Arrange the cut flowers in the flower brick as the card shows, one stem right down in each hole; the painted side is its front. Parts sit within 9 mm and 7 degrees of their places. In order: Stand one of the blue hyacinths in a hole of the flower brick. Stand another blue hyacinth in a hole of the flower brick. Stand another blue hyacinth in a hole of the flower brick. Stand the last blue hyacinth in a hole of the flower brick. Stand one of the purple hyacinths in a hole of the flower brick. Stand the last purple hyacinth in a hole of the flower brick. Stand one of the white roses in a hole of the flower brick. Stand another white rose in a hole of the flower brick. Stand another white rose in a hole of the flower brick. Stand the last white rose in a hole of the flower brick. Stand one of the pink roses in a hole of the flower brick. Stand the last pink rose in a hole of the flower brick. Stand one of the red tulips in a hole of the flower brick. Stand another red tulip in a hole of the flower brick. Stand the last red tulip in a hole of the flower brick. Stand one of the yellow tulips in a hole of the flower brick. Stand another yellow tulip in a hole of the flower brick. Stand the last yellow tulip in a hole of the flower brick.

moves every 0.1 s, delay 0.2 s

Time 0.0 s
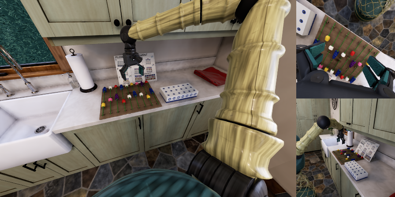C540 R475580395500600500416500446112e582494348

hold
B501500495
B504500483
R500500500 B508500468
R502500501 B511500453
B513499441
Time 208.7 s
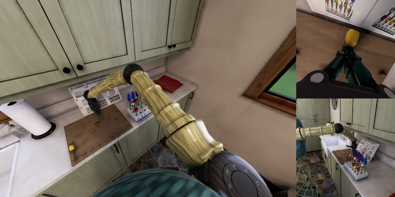C540 R379680406491599511577500564005e483556371

Re501488497
R500501501
hold
hold
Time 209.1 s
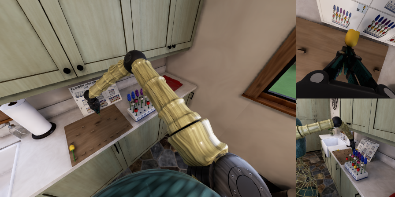C540 R380674406483596520576500565005e484547370

hold
R500499499
hold
R500500499
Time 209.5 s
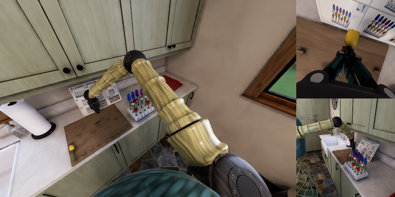C540 R380674406483596520576500565005e484547370

hold
hold
hold
R506498498501500501500
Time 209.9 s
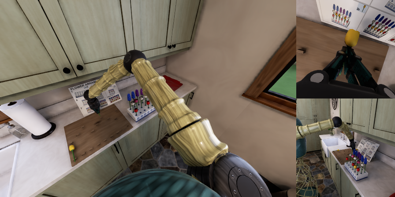C540 R380674406483596520576500565005e484547369

R514497496503500503500
R527494492506500505500
R536492489508501506500
R535492489507500506500
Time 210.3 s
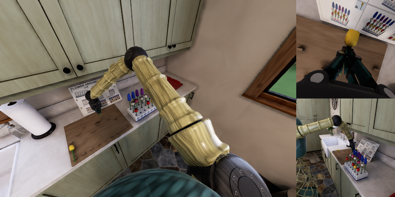C540 R386673404479594525576500565005e487539368

R529494490505500504500
R525496492505500503500
R526496492505500504500e506480492
R529496490505501504500e533494514
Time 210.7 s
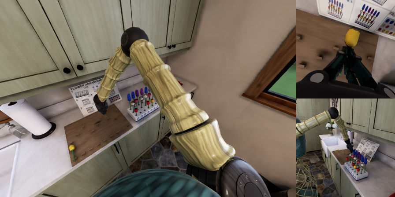C540 R400671400471590534576500565005e486522359

R531495490506501505500e549505527
R532495492506500506500
R535495490507500506500
R541495486509500507500
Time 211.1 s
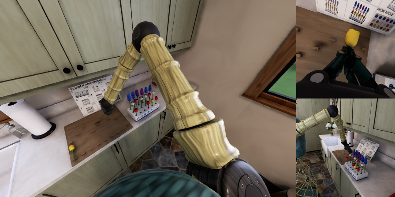C540 R413668395465584542577500564005e504522368

R546493483510500508500
R549493484510500509500
R550494485511500509500e561522515
R549495485511500509500e558524511
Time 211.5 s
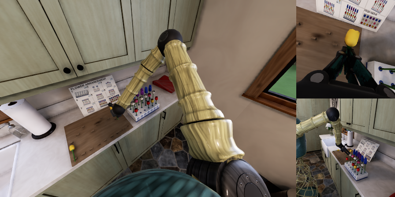C540 R432665389456573553577500564005e533530378

R549495486511500508500
R550495487512500509500
R552495491513500510500
R553496495513500510500e563533498
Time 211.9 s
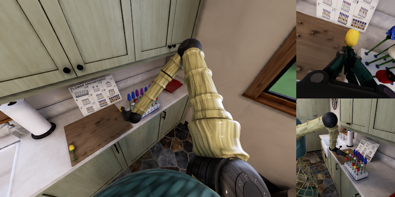C540 R454662383447557563576500564005e559541382

R551497501513500510500e563532493
R548497507514501511500e563534489
R543499519515501512500e557532487
R536500532515500511500e547527486
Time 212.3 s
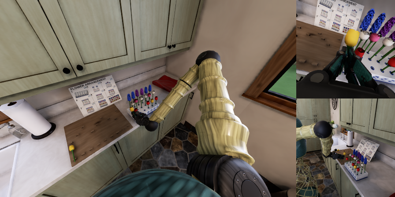C540 R476660383439534572577501564005e587554379

R529502542514500510500e541526486
R524504546513500509500e532526488
R518504544510500507500e520519492
R512504539506501505500e506510498
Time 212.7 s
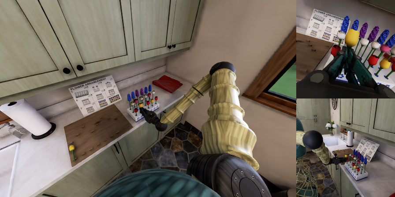C540 R489660399436509576576500565005e604566373

R505503529504501503500e500506501
R502503518e497502502
R501502509e499499501
R500500503
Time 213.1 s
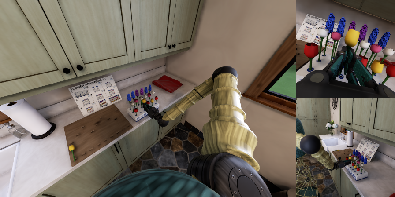C540 R492661412436500576576500564005e606569373

hold
hold
hold
hold
